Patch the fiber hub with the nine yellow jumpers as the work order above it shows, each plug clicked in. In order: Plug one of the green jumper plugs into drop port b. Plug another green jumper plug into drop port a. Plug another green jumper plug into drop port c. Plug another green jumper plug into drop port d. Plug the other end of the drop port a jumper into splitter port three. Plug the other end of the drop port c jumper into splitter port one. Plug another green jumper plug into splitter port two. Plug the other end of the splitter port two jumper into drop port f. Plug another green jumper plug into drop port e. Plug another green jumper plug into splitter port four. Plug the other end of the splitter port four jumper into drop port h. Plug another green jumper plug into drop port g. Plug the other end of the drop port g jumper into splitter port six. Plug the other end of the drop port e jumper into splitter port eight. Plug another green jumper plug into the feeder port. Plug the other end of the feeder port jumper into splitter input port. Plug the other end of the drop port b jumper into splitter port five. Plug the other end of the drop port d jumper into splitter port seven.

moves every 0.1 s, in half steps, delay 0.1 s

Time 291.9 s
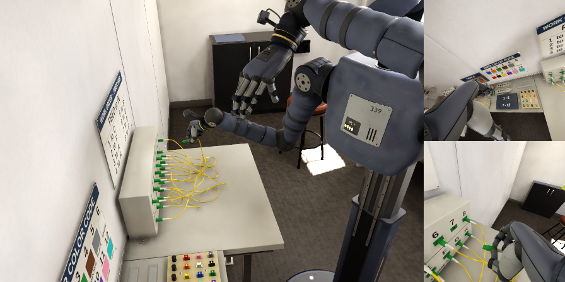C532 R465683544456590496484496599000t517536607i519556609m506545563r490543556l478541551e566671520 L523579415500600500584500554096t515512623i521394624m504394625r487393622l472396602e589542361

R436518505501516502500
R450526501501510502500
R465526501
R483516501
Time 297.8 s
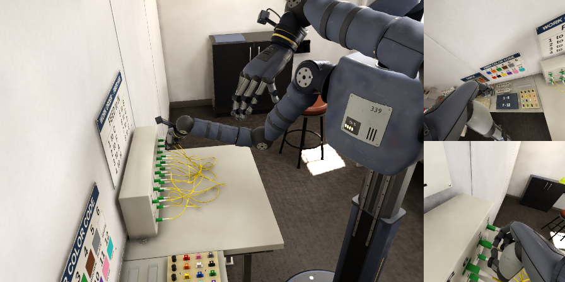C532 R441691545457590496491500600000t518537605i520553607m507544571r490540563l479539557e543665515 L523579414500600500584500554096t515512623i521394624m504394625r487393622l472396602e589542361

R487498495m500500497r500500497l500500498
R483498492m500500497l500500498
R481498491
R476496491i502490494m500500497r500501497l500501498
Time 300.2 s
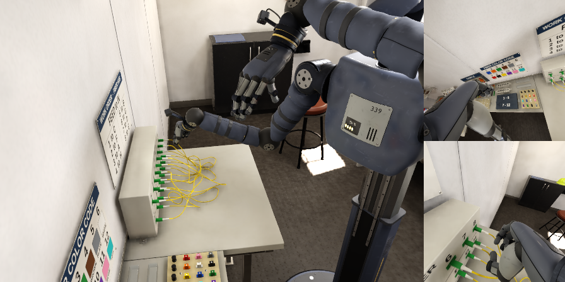C532 R452683546456590496491500600007t517531606i518563608m507543572r490540563l478540556e552668517 L523579415500600500584500554096t515512623i521394624m504394625r487393622l472396602e588542361

R521500501m500500501r500500502l500500502
R504500500r500500502
hold
Rl501499501
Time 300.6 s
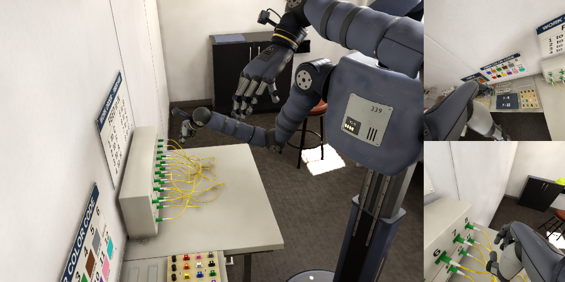C532 R458683546456590496491500600007t517531606i518563608m506543574r490540565l478540558e557669518 L523579414500600500584500554096t515512623i521394624m504394625r487393622l472396602e589542361

R504498500t500495500i500504499
R523492502500496500500t499488501i498512499
R546484505500492500500t498487502i498513500e544506519
R570478507500488500500t498490501e565506527
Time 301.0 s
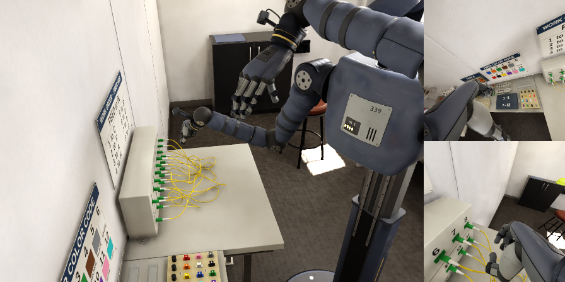C532 R460683547457590496490500599014t517527606i517568607m506544574r490540566l479539559e559670518 L523579414500600500584500554096t515512623i521394624m504394625r487393622l472396602e589542361

R584474510500486500500t499496499e580506525
R586472511500486500500
R579474509500486500500
R562480506500488500500
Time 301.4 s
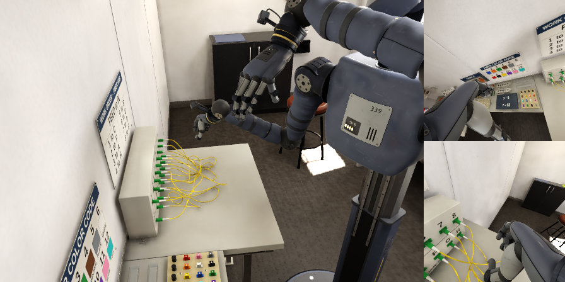C532 R477677548457590492480500598028t516517607i516577608m506544574r490540566l479539559e575671523 L523579415500600500584500554096t515512623i521394624m504394625r487393622l472396602e589542361

R544486504500492500500
R523492502
hold
hold
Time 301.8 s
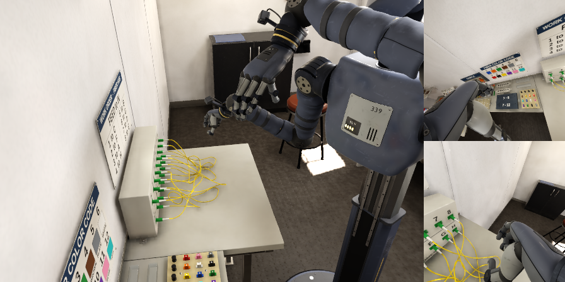C532 R487674549457590489474499597028t516517606i516577608m506544574r490540566l479539559e585670524 L523579414500600500584500554096t515512623i521394624m504394625r487393622l472396602e589542361

hold
hold
hold
hold
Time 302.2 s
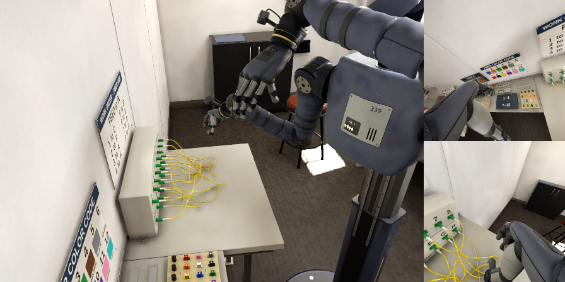C532 R487674549457590489474500597028t516517606i516577608m506544574r490540566l479539559e585670524 L523579415500600500584500554096t515512623i521394624m504394625r487393622l472396602e589542361

hold
hold
hold
hold
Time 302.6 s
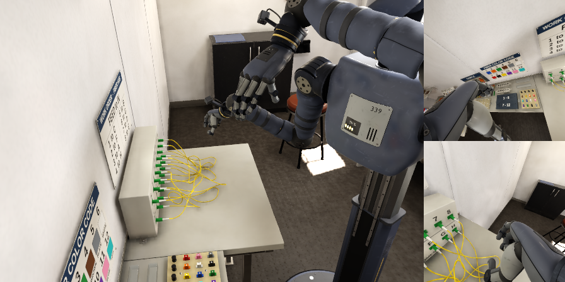C532 R487674549457590489474500597028t516517606i516577608m506544574r490540566l479539559e585670524 L523579414500600500584500554096t515512623i521394624m504394625r487393622l472396602e589542361

hold
hold
hold
hold
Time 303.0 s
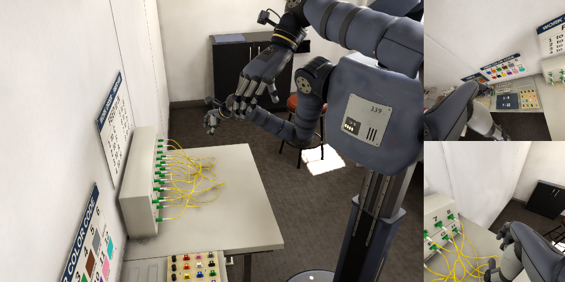C532 R487674549457590489474500597028t516517606i516577608m506544574r490540566l479539559e585670524 L523579414500600500584500554096t515512623i521394624m504394625r487393622l472396602e589542361

done
